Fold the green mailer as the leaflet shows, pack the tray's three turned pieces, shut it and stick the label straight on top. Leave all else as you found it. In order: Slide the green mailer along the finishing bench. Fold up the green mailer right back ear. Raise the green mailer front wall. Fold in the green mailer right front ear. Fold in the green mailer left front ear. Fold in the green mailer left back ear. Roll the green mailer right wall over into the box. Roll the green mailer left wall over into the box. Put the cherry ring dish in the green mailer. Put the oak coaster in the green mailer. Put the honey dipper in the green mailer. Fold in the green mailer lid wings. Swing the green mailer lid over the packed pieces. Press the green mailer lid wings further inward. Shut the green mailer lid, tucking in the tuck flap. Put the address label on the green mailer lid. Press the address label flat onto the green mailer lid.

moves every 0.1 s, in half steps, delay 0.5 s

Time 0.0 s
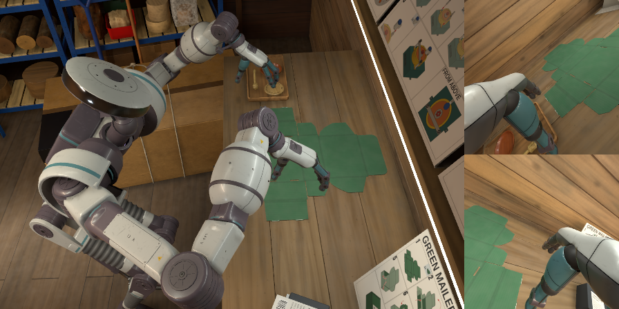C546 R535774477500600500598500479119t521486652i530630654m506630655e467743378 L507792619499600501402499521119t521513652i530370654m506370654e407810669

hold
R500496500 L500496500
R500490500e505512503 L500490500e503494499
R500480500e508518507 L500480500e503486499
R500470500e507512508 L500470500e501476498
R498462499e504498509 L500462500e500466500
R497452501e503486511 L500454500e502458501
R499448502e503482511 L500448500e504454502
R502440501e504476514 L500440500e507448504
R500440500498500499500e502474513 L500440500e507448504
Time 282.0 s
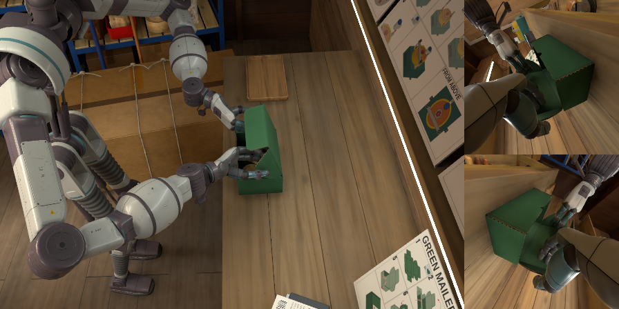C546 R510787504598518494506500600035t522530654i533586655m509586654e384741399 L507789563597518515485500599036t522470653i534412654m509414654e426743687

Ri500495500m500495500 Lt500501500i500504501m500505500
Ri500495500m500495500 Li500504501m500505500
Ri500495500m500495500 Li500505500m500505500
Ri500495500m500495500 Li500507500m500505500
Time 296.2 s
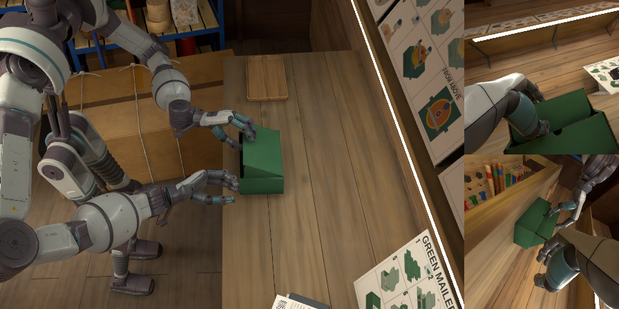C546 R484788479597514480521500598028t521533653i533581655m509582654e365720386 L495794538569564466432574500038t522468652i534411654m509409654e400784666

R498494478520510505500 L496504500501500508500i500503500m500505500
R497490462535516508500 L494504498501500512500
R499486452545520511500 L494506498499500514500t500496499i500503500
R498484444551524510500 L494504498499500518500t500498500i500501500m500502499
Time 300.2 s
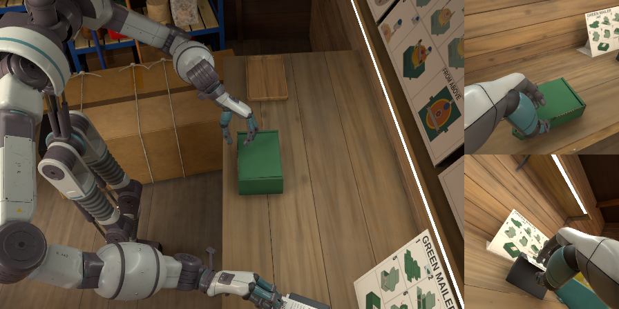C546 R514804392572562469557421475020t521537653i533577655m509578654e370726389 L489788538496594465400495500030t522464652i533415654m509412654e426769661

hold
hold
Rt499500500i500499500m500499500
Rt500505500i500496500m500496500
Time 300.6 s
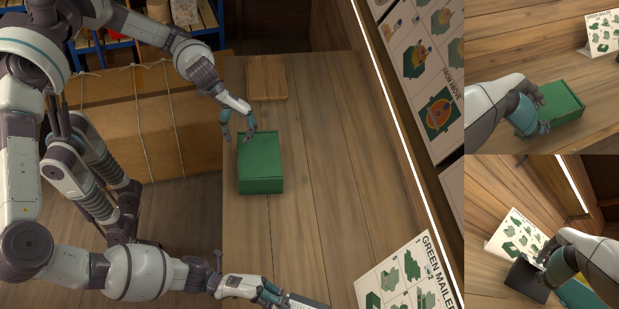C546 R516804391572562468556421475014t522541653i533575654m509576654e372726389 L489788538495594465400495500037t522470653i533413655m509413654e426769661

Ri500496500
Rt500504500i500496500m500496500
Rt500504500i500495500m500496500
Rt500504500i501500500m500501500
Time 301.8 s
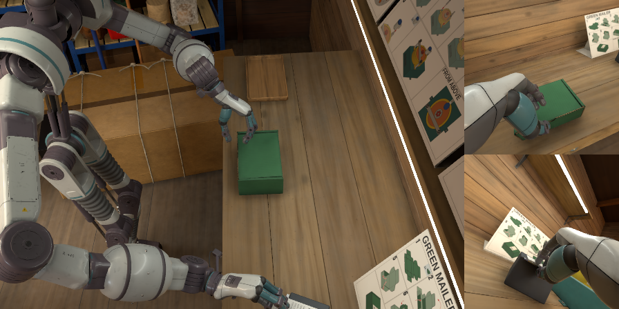C546 R516804391572562468556421475005t521548654i534573655m509574655e371726389 L489788538495594465400495500037t522470653i533413655m509413654e426769661

Rt501507498
hold
hold
R498484500 L508500503500512500500t500498500i500504500m500503500
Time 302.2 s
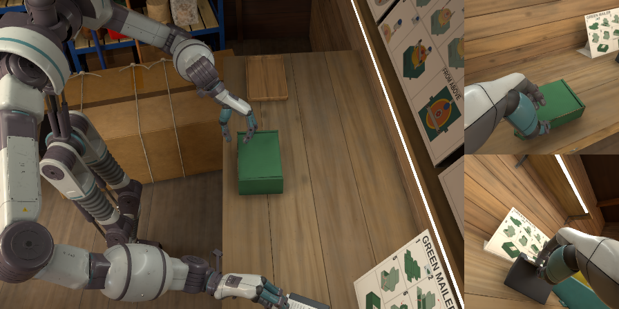C546 R516804391572562468556421475003t521549653i533572654m509573654e372726389 L489788538495594465400495500037t522470653i533413655m509413654e426769661

R496468502 L517500507498526500500t500494500i500505500m500507500e510472529
R494454504 L527498514498540500500t500491500i500505500m500505500e513456543
R490448505t500505498i500499500m500500501 L531498518496548500500t500497500i500505500m500505500
R481442509i500499500m500499500 L537498519494554500500t500498500i500505500m500504500
R473432512t500503500i500498500 L537502517492556501500t500498500
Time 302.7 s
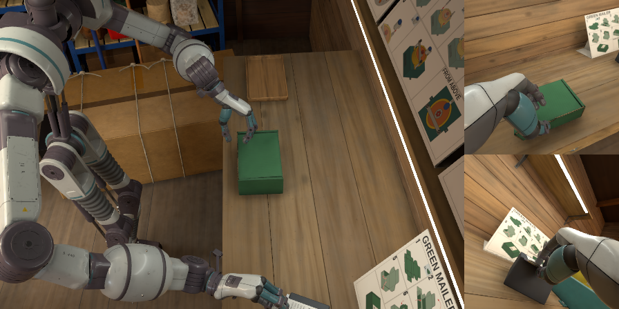C546 R516803391572562468556421475002t522548653i533571654m509572653e371726389 L489789538494594465400495502036t522470653i533414655m509414654e426769662

R467424520t500504499m499498499 L539498517492556501500t500495499i500503499m500502499
R470426532500498500500 L539498517494556500500t500501500i500501500m500501500
R478448562500494496500i500497499m500497499 L539498517494556500500t500499500
R491474591498488494500 L537500515494556500500t500494499i500503499m500503499
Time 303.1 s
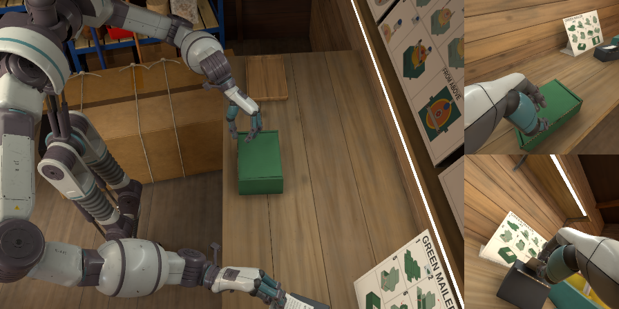C546 R513792393572562468557421475000t522551652i533569654m509570653e367720387 L495789541482593468408495538021t522464653i533422655m509422654e429760669

R500494608497486492500 L539500515494556500500t500501501i501500500m500500501
R504496612497486490500 L539500513494556500500t500500501i500501500m500501500
R502498614499486490500e527530510 L539500513494558500500t500502501i500498501m500499501
R500498614499486492500e527530510 L535500514496556500500
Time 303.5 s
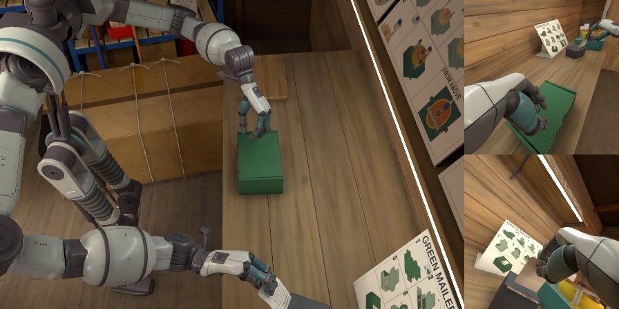C546 R508779399573561469556421476000t522551652i533569654m509570653e361711384 L501788544471592474426496567018t522462653i533423655m509423654e434752671

R502496614499486492500e531534514 L533498512496554500500i500499500m500499500
R502498614499486492500e531540516 L531498510496552500500
R502498614499484490500e533542518 L527500508498542500500
R502500614497484490500e534544520 L519500507500530500500
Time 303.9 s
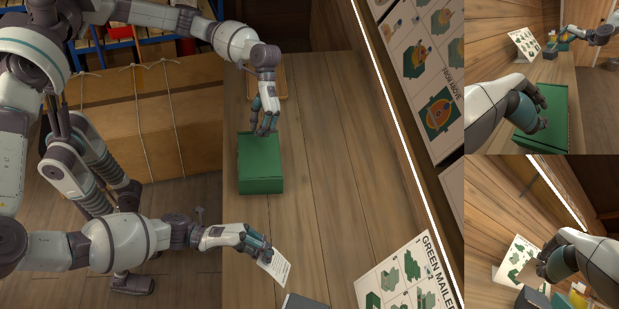C546 R508778424580556476553417483000t522551652i533568654m509569653e364716385 L509789548462591485462500593016t522461653i534424655m509424655e442750663

R500498614497486492500e536544521
R500492614497486492500e538544525 L502496502502506500500
R500496614499486492500i499497499e538548527
R502498614499484490500e540550531
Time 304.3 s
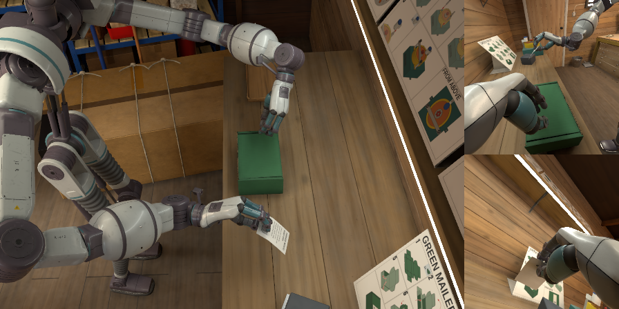C546 R508777448585551483549414489000t522551652i533568654m509569653e370724388 L514789551458591495493503600017t522461653i534423655m509423654e451746650

R502498612499486490500m499498499e543550535 L502500500
R502498612499486490500t501504499e543548537
R500500612499484490500e543548539
R498502612497484490500e541548541
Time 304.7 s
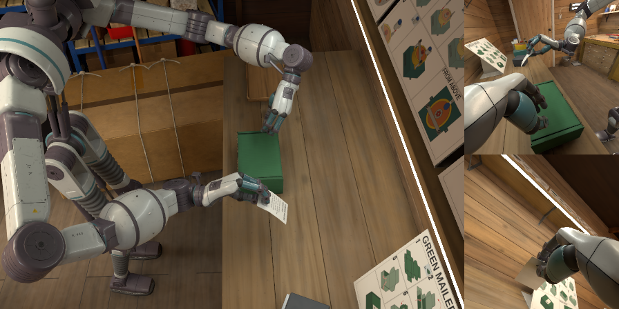C546 R508775471588546491545411494000t522551652i533568654m509569653e378733393 L515788551458591497498502600017t522461653i534423655m509423654e453745647

R492510609499490490500e540556549
R488512607499496490500e538562557
R481522604501498488500e537568564
R479524602501498488500e533568566
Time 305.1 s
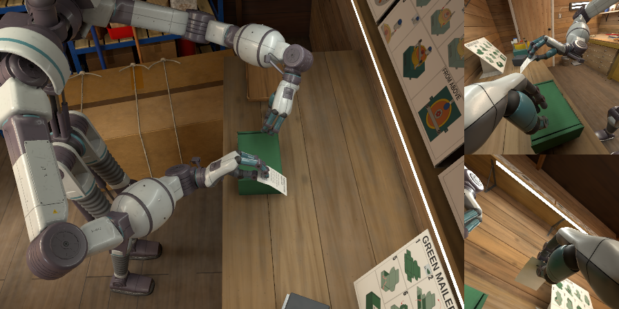C546 R508775494592539500539408499000t522551652i533568654m509569653e387743401 L515788551458591497498502600017t522461653i534423655m509423654e453745647

R481524592501500488500e527562564
R483516575499500490500e522550557
R489512545500500494500e513528535
R495508516
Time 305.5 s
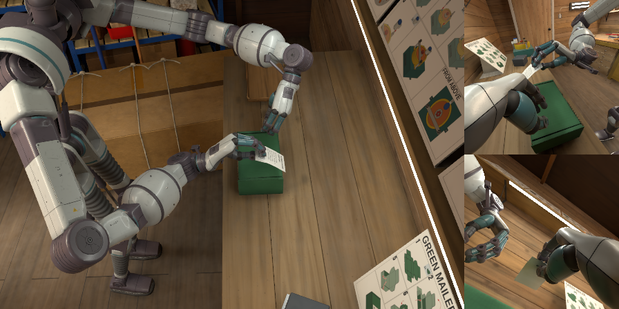C546 R506777513594533502533406501000t522551652i533568654m509569653e394755412 L515788551458591497498502600017t522461653i534423655m509423654e453745647

hold
hold
hold
hold
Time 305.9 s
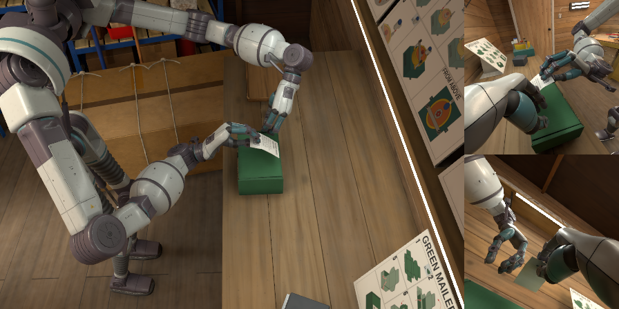C546 R502781528596527502527404501000t522551652i533568654m509569653e399765423 L515789552458591497498502600017t522461653i534423655m509423654e453745647

hold
R500500502 L500498500
hold
hold
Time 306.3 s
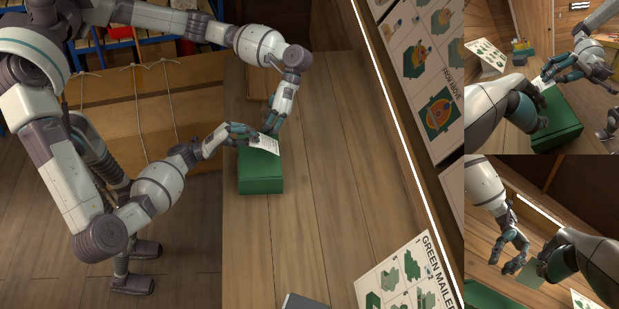C546 R502781528596527502527404501000t522551652i533568654m509569653e399765423 L515789551458591497498502600017t522461653i534423655m509423654e453745647

hold
R496518500
R490538501500500502500t500503499m500497498
R486550499500500504500
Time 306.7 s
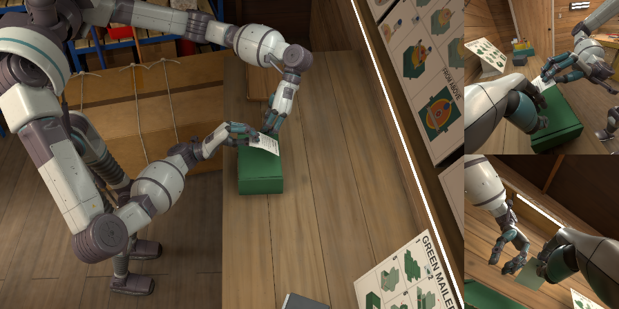C546 R502780528596527502527404501000t522551652i533568654m509569653e399765423 L515788551458591497498502600017t522461653i534423655m509423654e453745647

R488544499499500508500
R488532499499500518500
R490522499500500530500e495488486
R490516499501500536500e501480482
R494514500499500538500
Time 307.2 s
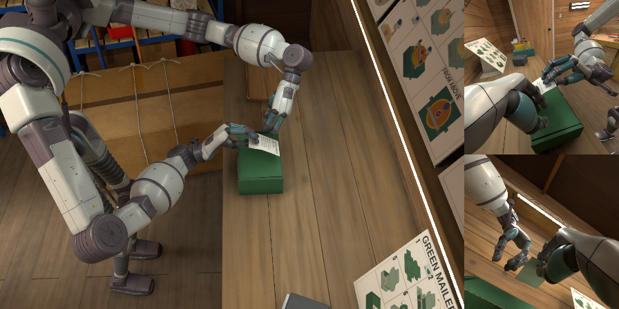C546 R501785528596528502528404501000t522551652i533568654m509569653e397767424 L515788551458591497498502600017t522461653i534423655m509423654e453745647

R498512502499500540500
R502508500499500540500
R504506500499500540500
R506504500499500540500
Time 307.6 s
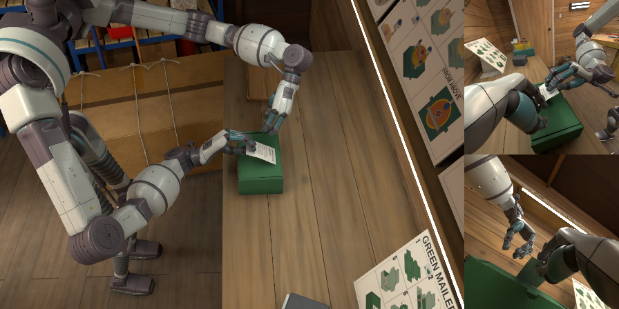C546 R499792528590544502544410501000t522551652i533568654m509569653e396766422 L515788551458591497498502600017t522461653i534423655m509423654e453745647

R508504501501500536500
R506502502500500528500
R502502500499500518500
R500500500
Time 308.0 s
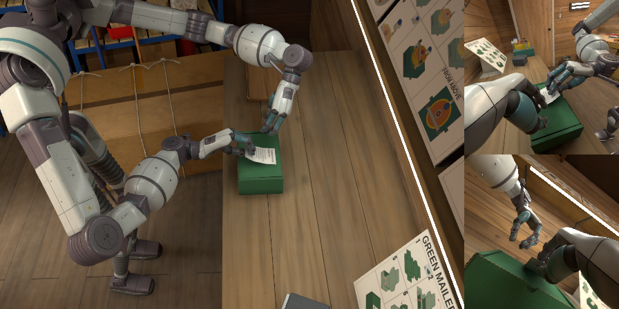C546 R498796528575566502566425502000t522551652i533568654m509569653e398762420 L515788551458591497498502600017t522461653i534423655m509423654e453745647

hold
hold
hold
L500506474
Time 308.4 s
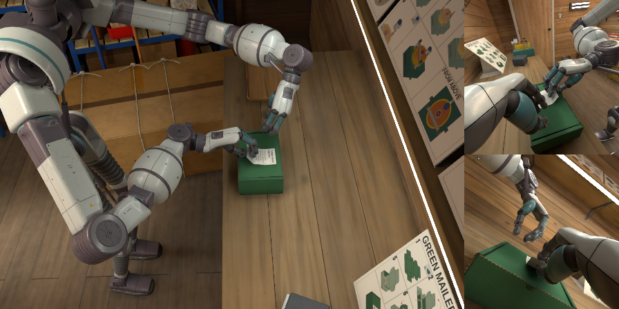C546 R498797528560580501580440502000t522551652i533568654m509569652e402759419 L515788551458591497498502600017t522461653i534423655m509423654e453745647

L498514444
L496520416
L495520410498498500500
L494520420e510508449
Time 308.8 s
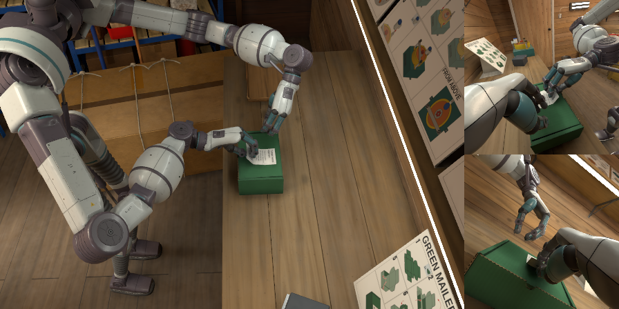C546 R498797528559580501580441502000t522551652i533568654m509569652e402758419 L515788551458591497498502600017t522461653i534423655m509423654e453745647

L492524440e505506464
L487526463
L482530477
L485522491
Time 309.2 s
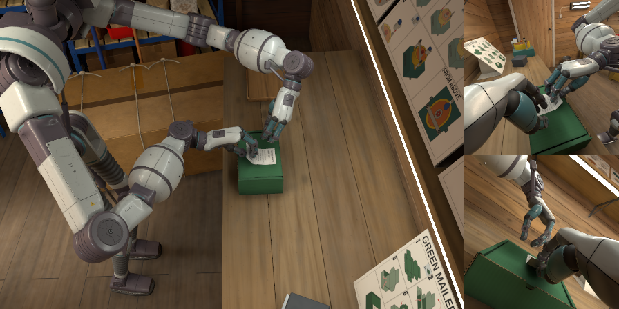C546 R498797528559580501580441502000t522551652i533568654m509569652e402758419 L514791540457590497498502600017t522461653i534423655m509423654e455747637

hold
Ri499496499m500499500 L500502500
hold
hold
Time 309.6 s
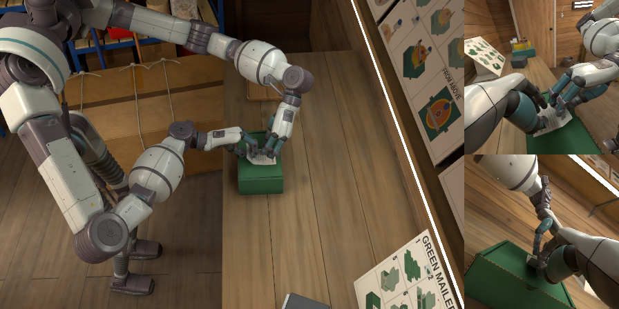C546 R498797528560580501580440502000t521551652i533568654m509569652e402758419 L513796529457590496497503600017t522461653i534423655m509423654e456749631

hold
hold
L500502500
hold
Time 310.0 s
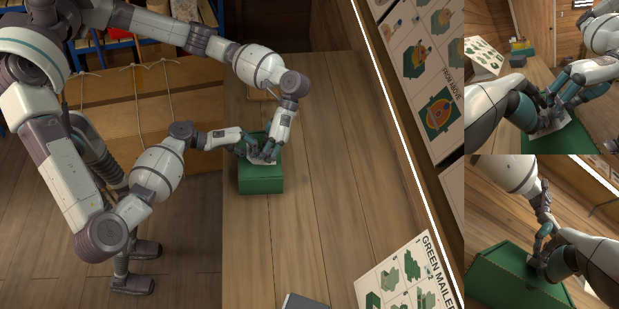C546 R498797528560580501580440502000t521550652i533567654m509569653e402758419 L511798528458591496497503600017t522461653i534423655m509423654e455750631

hold
L500506500m500499501
L500510500
L500516500
L500520500m500498501
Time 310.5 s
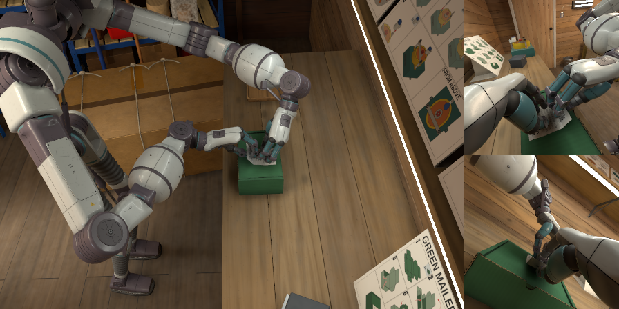C546 R498797528560580501580440502000t521550652i533567654m509569653e402758419 L511798528458591496497503600017t522461653i534423655m509424654e455750631

L500522502
L500522504m499496503
Lm499495504
Lm499495504
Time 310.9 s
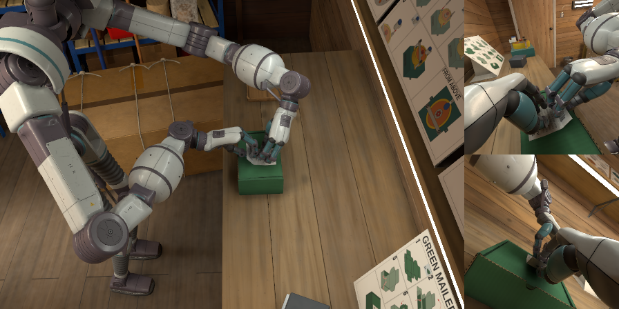C546 R498797528560580501580440502000t521550652i533567654m509569653e402758419 L511798527458591495497504600016t522460653i534423655m509425653e455750631

Lt500501500m499494505
hold
Lm499493505
Ri500497499 L502522504m500492506
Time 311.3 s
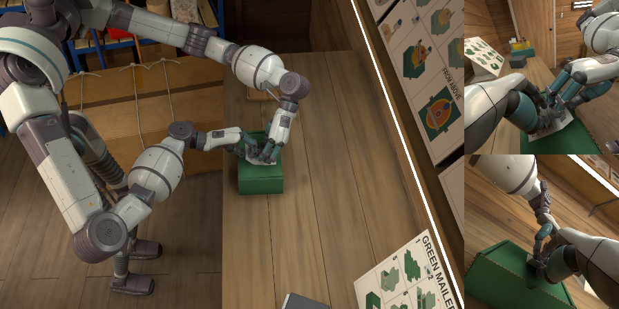C546 R498797528560580501580440502000t521550652i533567654m509569653e402758419 L511799527458591495497504600016t522460653i534423655m509425652e455751631

R506498500t500501500i500499500 L502524504
R508498499t500499500i500501500m500501500 Lm500491506
R510498499 Lm500490506
R510498499t500499500i500501500m500502500
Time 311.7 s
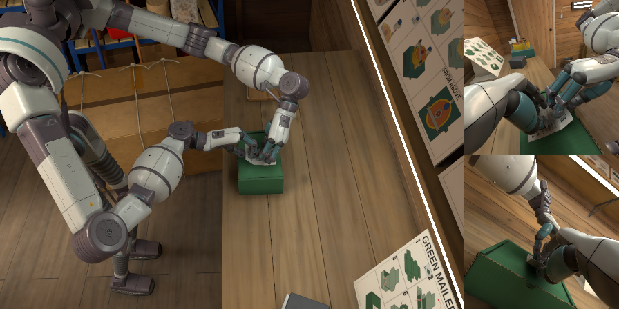C546 R498797528560580501580440502000t521550653i533567654m509569653e402758419 L511798527459591495497505600016t521461653i534423655m509426652e455751631

R508496499t500499500i500502500m500502500 Lm499489506
R506496500t500496500i500504500m500503500 Lm499488506
R504496498t500490500i500507500m500507501 Lm499488507
R502496498t501485500i501510500m500510501 Lm499487507
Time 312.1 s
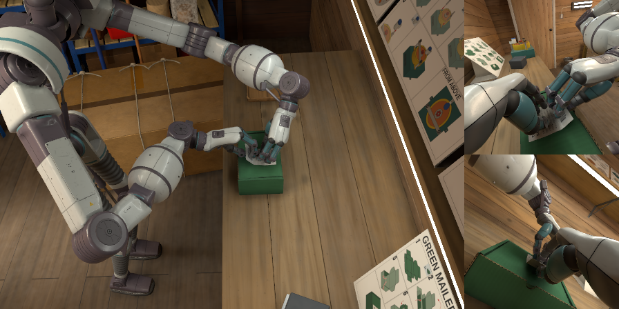C546 R498797528560580501580440502000t521549653i533568654m509569653e402758419 L511798527459591494497505600016t521461653i534423655m509426653e455751631

R500496498t501486500m500508501
R498496500t500493501m500504501
R494500498i500502501 L500526502m500487506
R490500499 Lm500486506
